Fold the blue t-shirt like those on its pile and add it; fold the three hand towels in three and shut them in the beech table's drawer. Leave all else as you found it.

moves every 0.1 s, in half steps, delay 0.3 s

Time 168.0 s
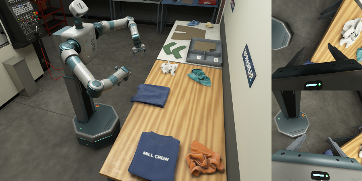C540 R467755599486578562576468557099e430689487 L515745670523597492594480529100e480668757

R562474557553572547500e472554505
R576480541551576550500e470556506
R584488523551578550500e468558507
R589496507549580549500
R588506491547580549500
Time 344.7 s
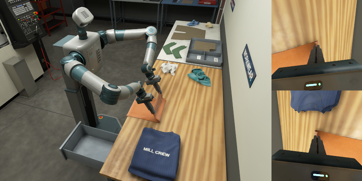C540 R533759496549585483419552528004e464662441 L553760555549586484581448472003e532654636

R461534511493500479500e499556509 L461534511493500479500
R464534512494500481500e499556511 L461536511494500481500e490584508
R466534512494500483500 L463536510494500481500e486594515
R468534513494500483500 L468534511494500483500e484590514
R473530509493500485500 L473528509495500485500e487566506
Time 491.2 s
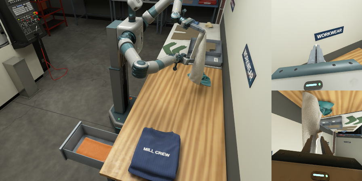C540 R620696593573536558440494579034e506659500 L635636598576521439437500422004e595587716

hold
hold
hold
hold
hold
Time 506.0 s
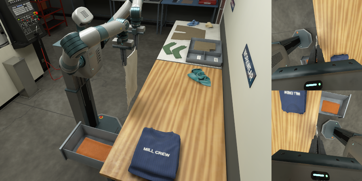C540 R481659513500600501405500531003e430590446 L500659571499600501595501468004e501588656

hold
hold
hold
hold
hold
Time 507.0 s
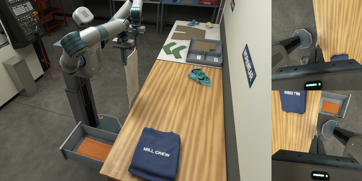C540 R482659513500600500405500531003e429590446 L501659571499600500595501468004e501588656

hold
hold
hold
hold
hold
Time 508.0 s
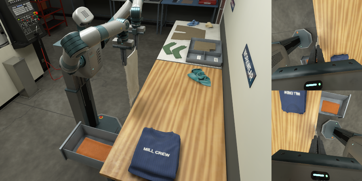C540 R482659513500600500405500531003e429590446 L501659571499600500595501468004e501588656

hold
hold
hold
hold
hold
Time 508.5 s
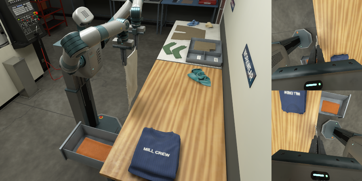C540 R482659513500600500405500531003e429590446 L501659571499600500595501468004e501588656

hold
hold
hold
hold
hold
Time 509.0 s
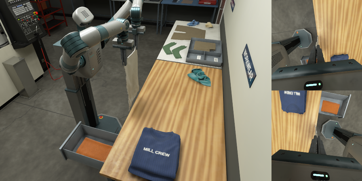C540 R482659513500600500405500531003e429590446 L501659571499600500595501468004e501588656

hold
hold
hold
hold
hold
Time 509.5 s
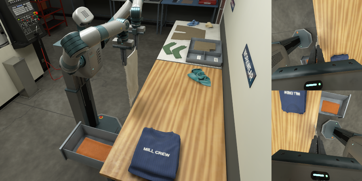C540 R482659513500600500405500531003e429590446 L501659571499600500595501468004e501588656

hold
hold
hold
hold
hold
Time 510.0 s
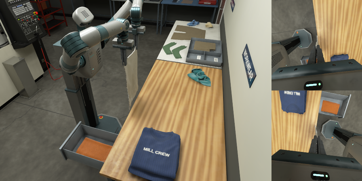C540 R482659513500600500405500531003e429590446 L501659571499600500595501468004e501588656

hold
hold
hold
hold
hold
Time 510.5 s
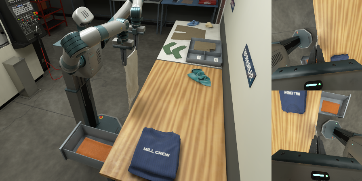C540 R482659513500600500405500531003e429590446 L501659571499600500595501468004e501588656

hold
hold
hold
hold
hold
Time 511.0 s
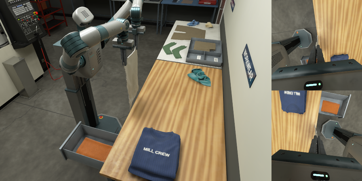C540 R482659513500600500405500531003e429590446 L501659571499600500595501468004e501588656

R494502502 L494502502
R491506505501500502500 L493506504
R486514509502500506500 L488514508501500504500
R481522513503500508500 L485522511503500508500
R479532513503500509500 L480534515503500509500
R477542514503500509500 L478544516503500509500
R479550513503500509500 L478550516503500509500
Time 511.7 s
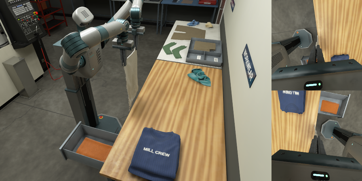C540 R480660514498600501405498532003e430590446 L500660572498600501595502468004e501588656

R479554513503500508500e523518499 L479554513e518522502
R483556512502500506500e523518499 L483556512502500506500e517522501
R484558510502500506500e523518499 L484558510501500504500e518522498
R488560508 L488558508501500504500e521524495
R491560505 L491560505e523526494
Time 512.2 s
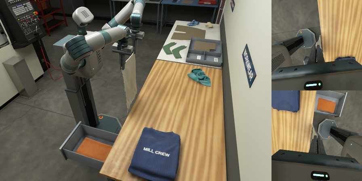C540 R477670517492600503405492532003e434594445 L496670575492600503595508468004e505593657

R497560503 L497560503e523526492
R498560501 L498560501e522526490
R502558499 L502558499e523526488
R504556499 L504556499e523526488
R504548499 L506550498e521526488
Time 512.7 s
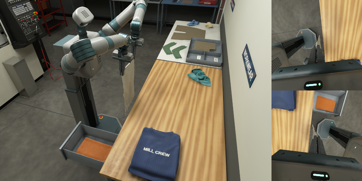C540 R475685518490599503406489532003e439598445 L495685576490599504594511468004e509598656

R506540498 L506542498e518522490
R504528499 L504530499
R502518499 L502518499
R500510500 L500508500
hold
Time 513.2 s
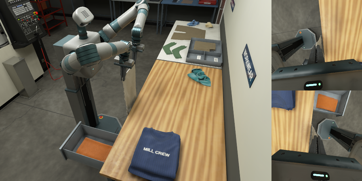C540 R476694517490599503406489531003e443602444 L496694576490599504594511468004e513602654

hold
hold
hold
hold
hold
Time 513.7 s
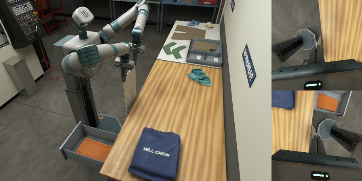C540 R477696517490599503406490531003e444604444 L496696576490599504594510468004e514603653

hold
hold
hold
hold
hold
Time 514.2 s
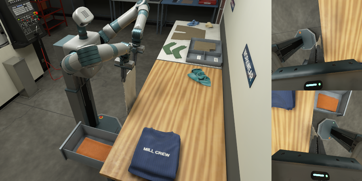C540 R477696517490599503406490531003e444604444 L496696576490599504594510468004e514603653

hold
R499498498 L499498498
R505498496 L505500496498500501500
R515500493501500502500 L515500493499500503500
R526502489 L526502489
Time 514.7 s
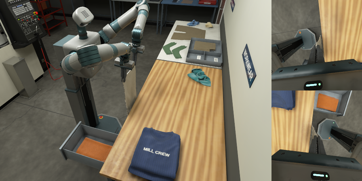C540 R477696517490599503406490531003e444604444 L497696575490599504594510468004e514603653

R540504486 L538504487
R549506483501500502500 L549506483501500502500
R557508481501500502500 L557508481e516520480
R562510479501500502500 L562510479501500502500e517520475
R564512478 L566512477501500502500
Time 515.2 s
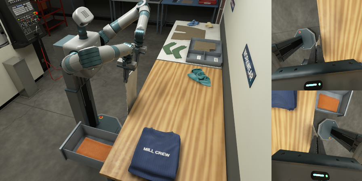C540 R482697515489599504406488531003e445606444 L501697573489599503594511468004e515605653

R566514477501500502500e529522511 L567514479
R564516478 L567516479
R564518478 L565518480500500500500
R562518479 L562518479
R562520479 L562520479e518526466
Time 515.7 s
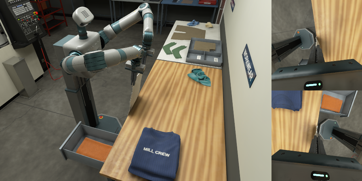C540 R496699510487599505406486531003e450611444 L515699569487599504594514468004e519610649

R562520479 L562520479e516522465
R562522479 L562522479
R562524479 L561524479
R561528479e534530520 L561528479
R561530479499500496500 L561532479501500496500
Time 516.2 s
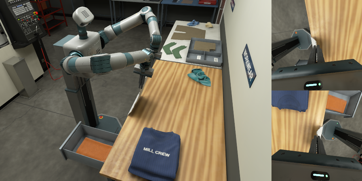C540 R511704505486599505406486531003e458617447 L531704564486599504594515468004e523616642

R559534480 L561534479
R559536480 L559536480498500494500e515534463
R557538481499500496500 L557538481e514534466
R557540481498500494500 L556540483e513534464
R553542482 L554542484499500496500
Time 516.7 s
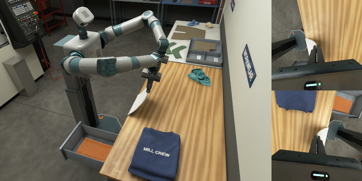C540 R523710502487599504406487531003e463622450 L543711560487599504594514468004e526622636

R551542483498500494500 L551542483498500494500
R549544483498500494500 L549544483
R547546484498500494500 L547546484497500492500
R545550485498500494500e529542524 L545550485
R545552485497500492500e527538524 L545552485497500492500
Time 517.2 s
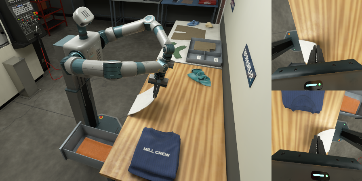C540 R535720497490599504406489532003e469630454 L555720556489599503594511468004e528628630

R544554485497500492500 L544554485497500492500
R544556485497500491500 L542554486497500491500
R542556486497500491500 L540556486497500491500
R540556486497500491500 L540558488497500491500e505544466
R538558487497500491500 L540558486497500491500
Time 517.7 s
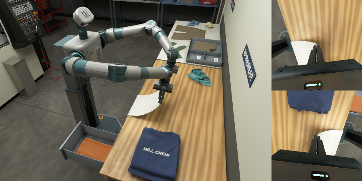C540 R545731494494600502405493532003e474637458 L565731552493600501595507468004e530637624

R538558487497500491500 L540558486497500491500
R538558487497500491500 L538558487497500491500
R538558487497500491500e522550528 L538558487497500491500
R538558487497500491500e520550529 L538558487497500491500
R536560488496500489500e520550529 L536558488496500489500
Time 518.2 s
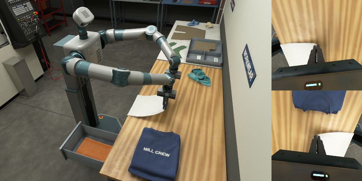C540 R554743491499600500405499532003e478647461 L574743549499600500595501468004e531646619

R534560488496500489500e518552528 L535560490496500489500
R530562488495500487500 L530562490498500488500
R528562490495500487500 L527562491498500488500
R523562492495500487500 L523562492495500487500
R517558494496500489500 L517558494495500487500
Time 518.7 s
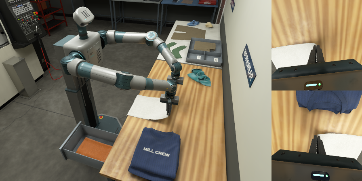C540 R562756488506600498405506532003e482656466 L582756547506600497594494468004e531656614

R513548495496500489500 L511550496496500489500e495534485
R508540497497500491500 L508540497497500491500
R504528499497500492500 L506526498497500492500
R499518498498500494500 L502516499
R500508500 L500508500499498496500
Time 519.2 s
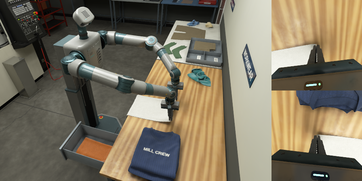C540 R567769487513599496406514531003e483665468 L586769545513599495594486468004e531665611

hold
L499498503499500498500
hold
hold
L496498501
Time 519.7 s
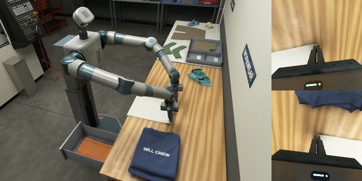C540 R568773486516599495407517531003e483668468 L587773545516599494593483469004e531666610

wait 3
R496494501 L496494501
R492490503 L492490503
R489484504 L489484504
R484478503499502498500e498480494 L483480506
R477472506 L479472507499500498500
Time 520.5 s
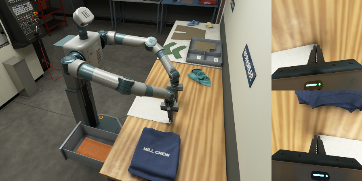C540 R568772487516599495407517531003e483668468 L587772545516598494593483469004e531666610

R473468509499500496500 L473468509
R468464511 L468464511499500496500e505472528
R464462512499500496500 L464462512499500496500e505480539
R460462512499500496500e484470472 L461460511498500494500
R458462514498500494500e480480467 L460462514498500494500
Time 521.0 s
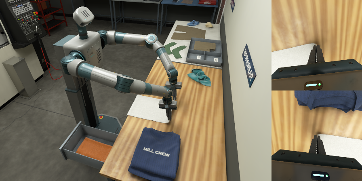C540 R563767488518598494407519531003e481660464 L583767546518598494593481469004e532660615

R456462515497500492500 L458462514497500492500
R456460515497500492500 L455462515497500492500
R456462513497500491500 L452462514497500492500
R455464515497500491500 L453464516497500491500e500478536
R452470514496500489500 L452470514497500491500e500492538
